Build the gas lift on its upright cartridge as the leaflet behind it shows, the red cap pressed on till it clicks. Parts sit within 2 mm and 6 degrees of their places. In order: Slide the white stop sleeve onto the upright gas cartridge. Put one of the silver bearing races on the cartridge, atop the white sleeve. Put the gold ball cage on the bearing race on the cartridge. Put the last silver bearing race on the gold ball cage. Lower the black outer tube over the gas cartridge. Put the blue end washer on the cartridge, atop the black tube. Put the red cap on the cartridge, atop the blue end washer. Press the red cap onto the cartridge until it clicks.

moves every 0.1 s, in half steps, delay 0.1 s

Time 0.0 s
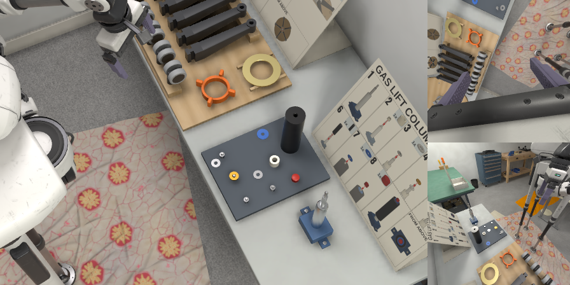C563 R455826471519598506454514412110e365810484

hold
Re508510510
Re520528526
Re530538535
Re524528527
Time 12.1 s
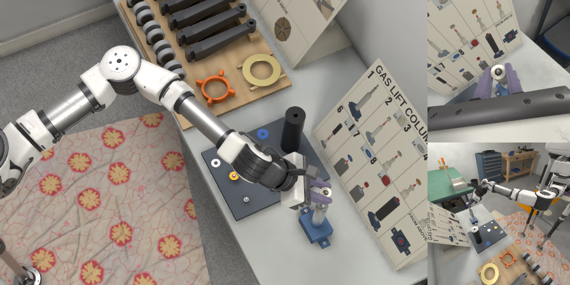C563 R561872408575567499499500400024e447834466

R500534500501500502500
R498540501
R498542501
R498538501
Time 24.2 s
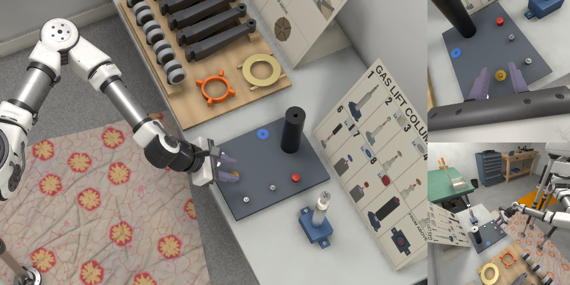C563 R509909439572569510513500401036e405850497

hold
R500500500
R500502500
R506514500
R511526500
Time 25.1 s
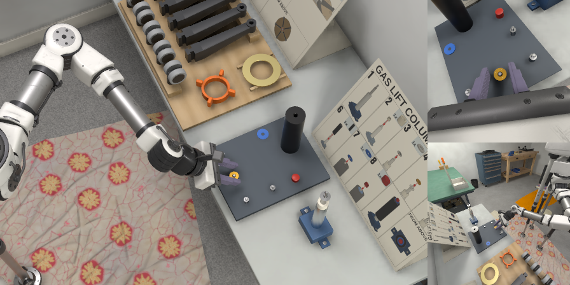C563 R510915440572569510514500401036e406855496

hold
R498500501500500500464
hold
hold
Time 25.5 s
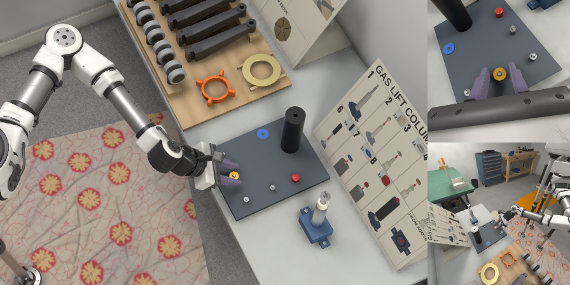C563 R510916440572569510513500401035e406855496

hold
hold
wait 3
R500486500
R503468501
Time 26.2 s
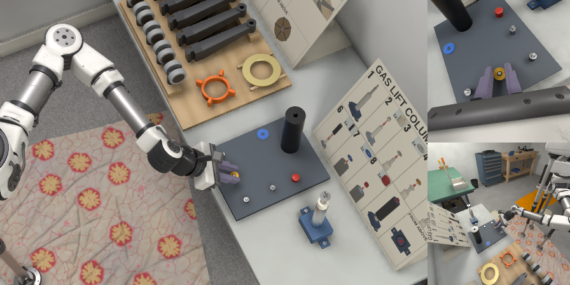C563 R510916440572569510513500401022e406855496

R511448500
R519436499500502500500
R534424494500504500500e517442495
R546416491500506500500e526434489
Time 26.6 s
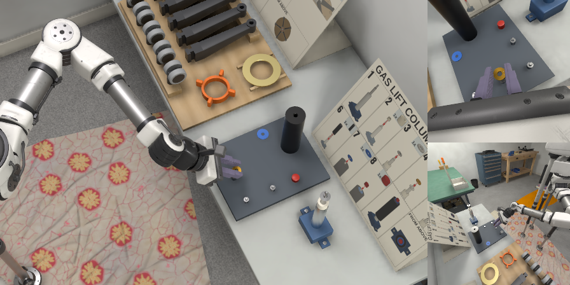C563 R512906440572569510513500401022e407849496

R554414488500506500500e532442484
R558416484499506498500e540450477
R561420479499506498500
R563422474
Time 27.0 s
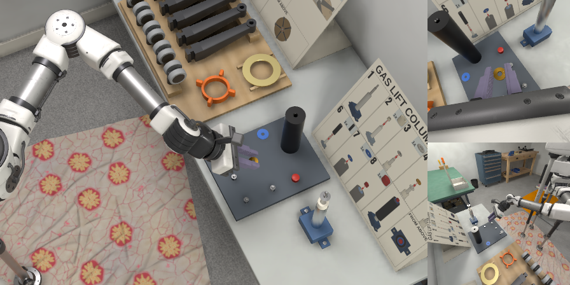C563 R523888437572569506509500400022e413836493

R564426467500504500500
R564430462500506500500
R566436455500506500500
R565442449499506498500
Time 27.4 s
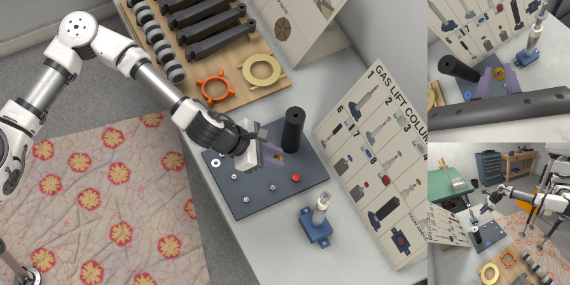C563 R536873431572569504505500400022e424829486

R567452442
R564460436500504500500
R562476435500506500500
R555492440
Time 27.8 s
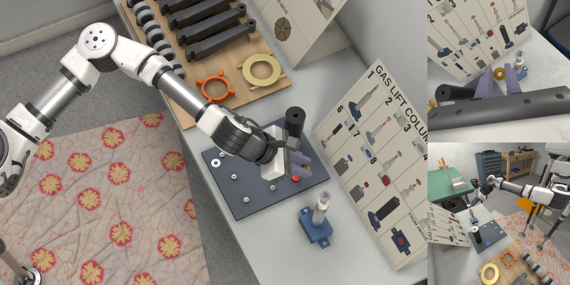C563 R551862418572569501502500400022e438825474

R544508455501504497500
R529514471
R514516488
R506514498
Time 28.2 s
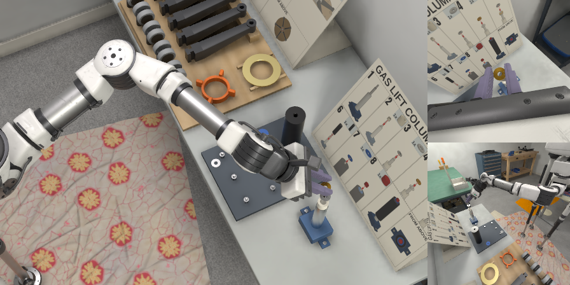C563 R560862408573569499498500400022e447827465

R500512500
R500510500
hold
hold
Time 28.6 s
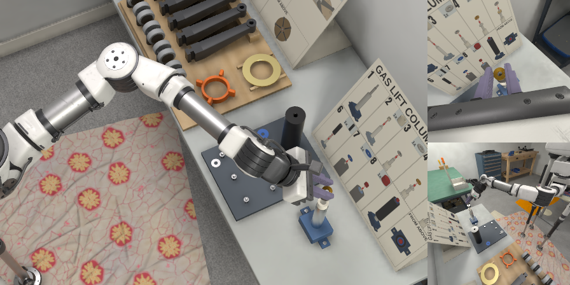C563 R561865408573568499498500400022e447828465

hold
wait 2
R498500501
R497502499
Re499492498
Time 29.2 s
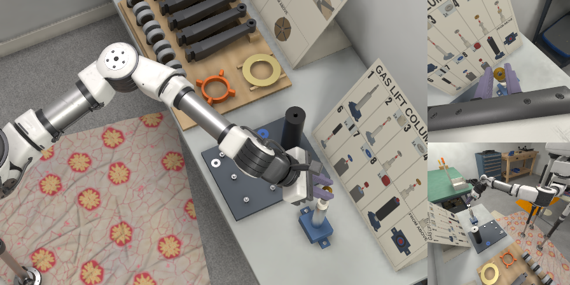C563 R561865408573568499498500400022e447828465

R500502500
R500504500
R501510502499500503500
R501514502
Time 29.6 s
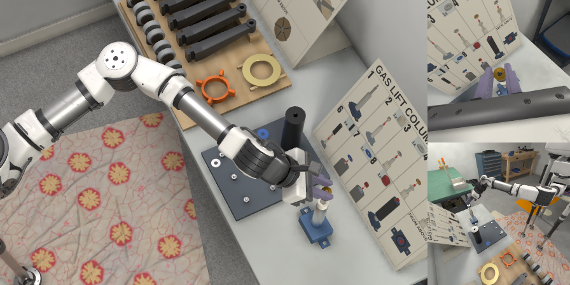C563 R560866408573568499498500400022e447827465

R500514500500500500500
R499516498
R500518500
R500516500
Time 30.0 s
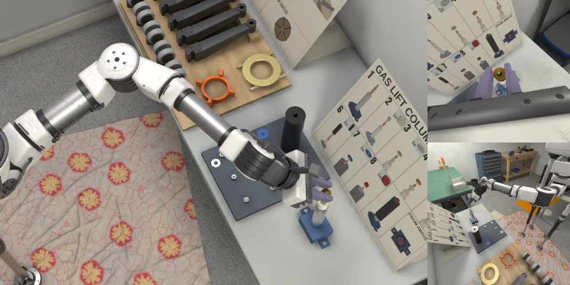C563 R561869408573569499498500400022e447829465

R500512500
R500506500
hold
hold
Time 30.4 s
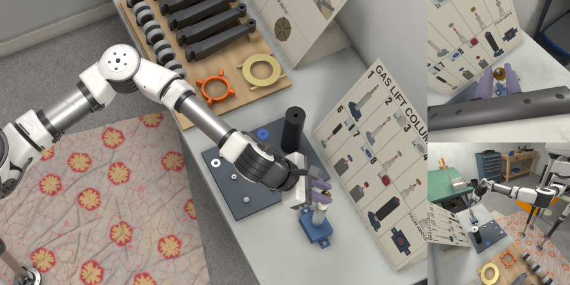C563 R561871408573569499498500400022e448830465

R500500500500500500514
hold
hold
hold
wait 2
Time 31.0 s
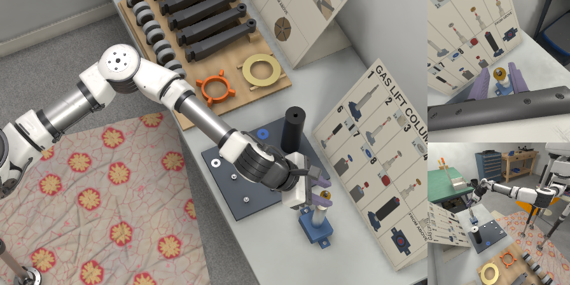C563 R561871408573569499498500400036e448830465

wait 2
R487494501
R475488502500498500500
R463492511500494500500
R455506521500488500500
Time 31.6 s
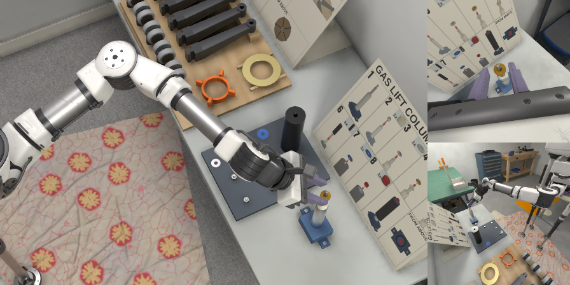C563 R557870408573569500499500400036e446829466

R442524533500482500500
R431536542501480502500
R425542549501478502500
R421546550500476500500
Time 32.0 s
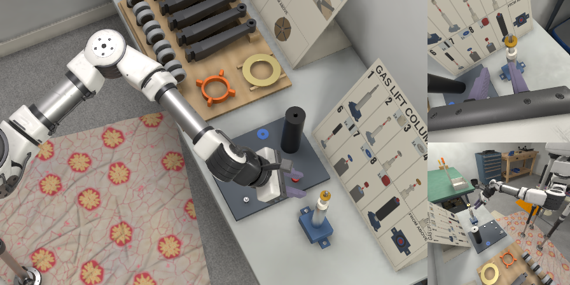C563 R544875416572569509512500401036e440828473

R422550552498474501500
R424550551498474501500e463508531
R424550551501474502500
R425552553501476502500
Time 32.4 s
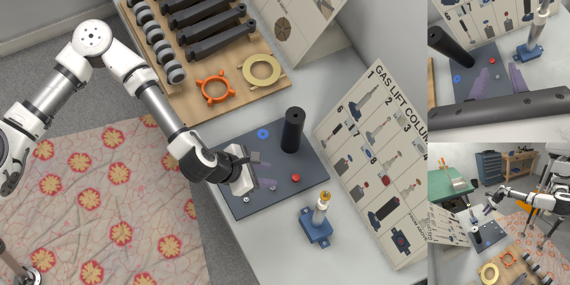C563 R527885427569569522531499405036e431830482

R427552552501476502500
R427554552501474502500
R427554552500474500500e464520524
R428556552500476500500e465522521
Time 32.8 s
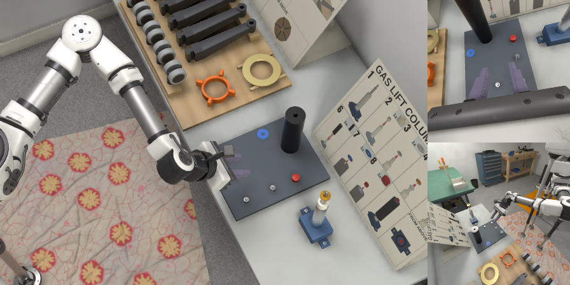C563 R511896438564569534547500412036e423834488

R434554549501476502500e469524519
R444552543501478502500e475522517
R462542533500484500500e482524510
R477532523500490500500e488518507
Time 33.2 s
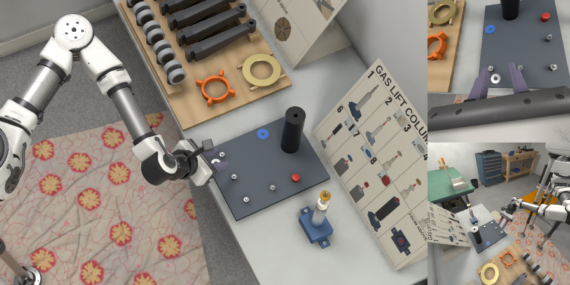C563 R499907448557569544561500421036e416839492

R490518513501494502500
R497506503
hold
hold
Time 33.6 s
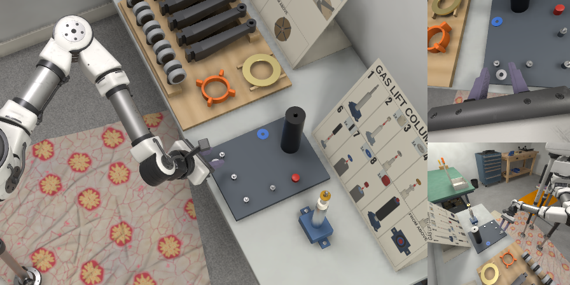C563 R497911450555569546564500423036e414842493

R504518505
R508536508
R508542508
R504536505
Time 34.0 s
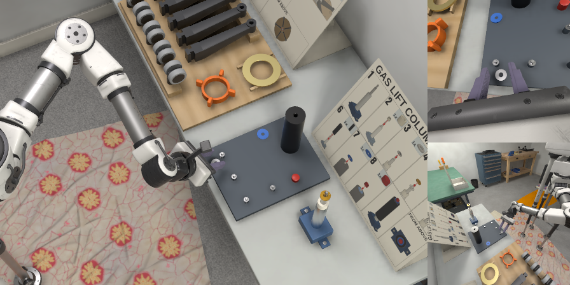C563 R498916451555569546564500423036e415844493

R501522502
hold
hold
R500506500498500501464
hold
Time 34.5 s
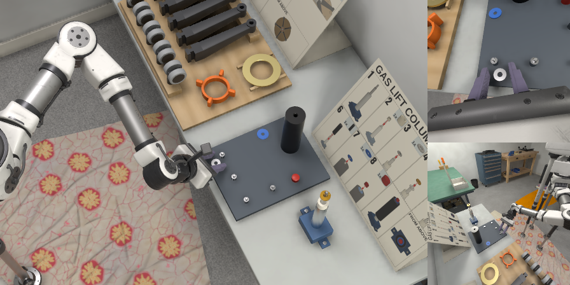C563 R498919452556569546564500423036e415847493

hold
hold
hold
hold
hold
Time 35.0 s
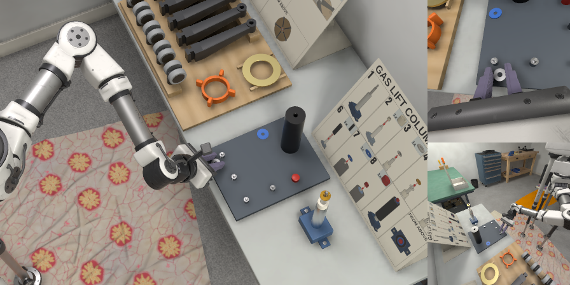C563 R498919452556569546564500423023e415847493

hold
R499490498
R501472497499502503500
R510450494500506500500e494460502
R519436488500512500500
R532424478500518500500
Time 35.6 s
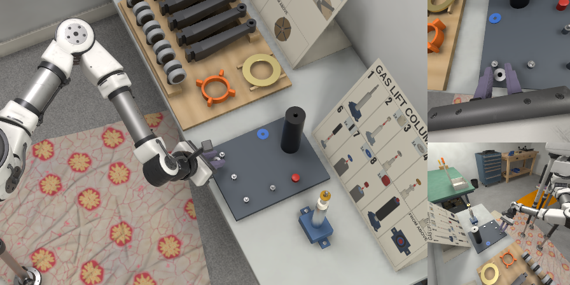C563 R499913451556569545562500422023e415843493

R543418469500520500500
R554416462500522500500
R557420461500522500500
R561424459500522500500e524460479
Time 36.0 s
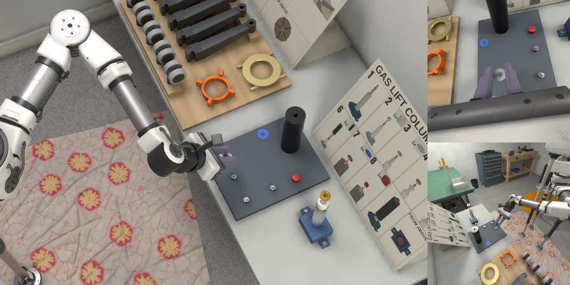C563 R507896445562570537551500414023e416833491

R562428457499522498500e527462476
R566430455499522498500
R568432454500522500500
R571438451500522500500
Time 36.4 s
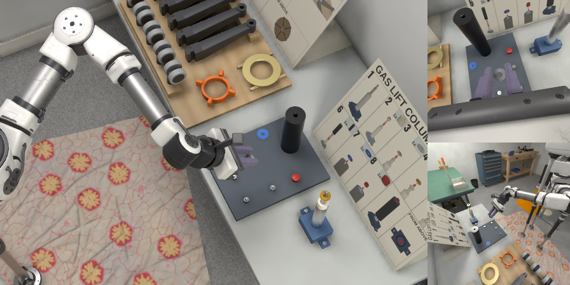C563 R521881436567570526536500407023e421826486

R572442450499522498500
R572446450499520498500
R574450449500520500500
R579458445500522500500
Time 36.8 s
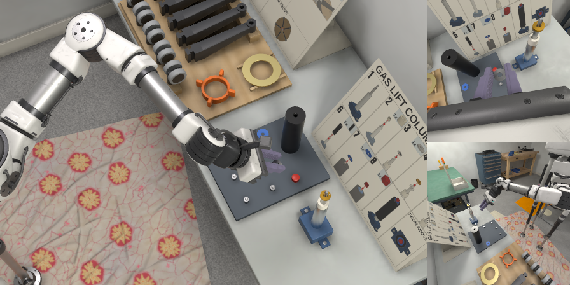C563 R536868425570570515521500402023e430823479

R581466444499522498500
R576480449499520498500
R569494454501518497500
R553506465502514499500
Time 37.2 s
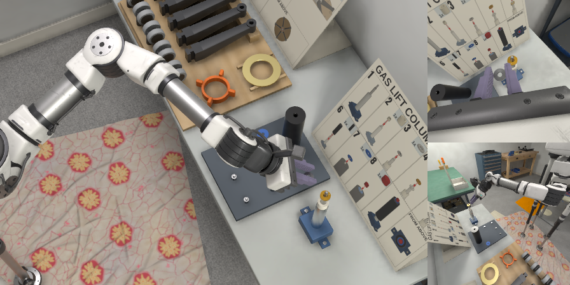C563 R553861414572570504506500400023e442823469

R535514475500510500500
R517516489
R506516498
R500512500
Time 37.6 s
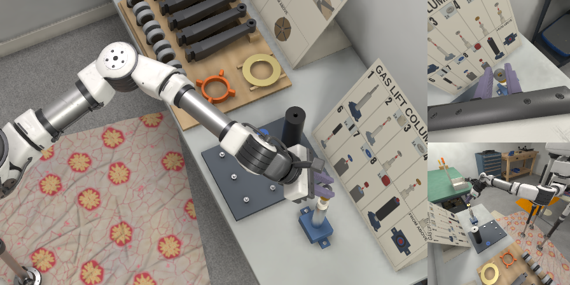C563 R561863408572570499498500400023e448827464

R500510500
R500506500
hold
hold
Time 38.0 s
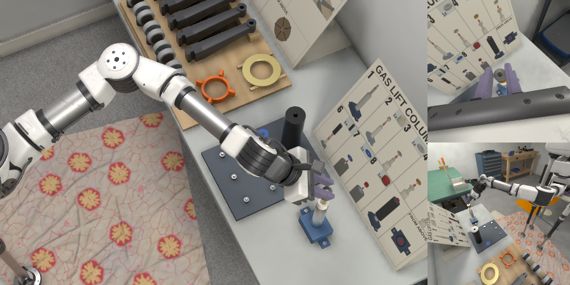C563 R561865408572570499498500400023e448828464

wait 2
R500502500
R501504502
R501506502
R500510500
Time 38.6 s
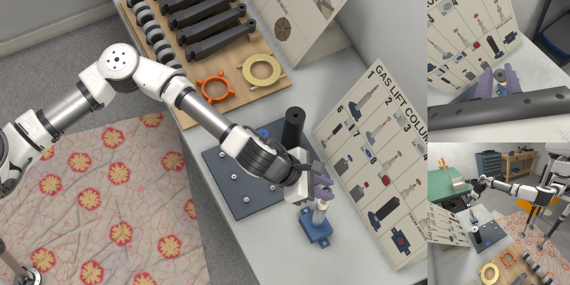C563 R561866408572570499498500400023e448828464

R500512500
R500514500
R498516501
R500518500
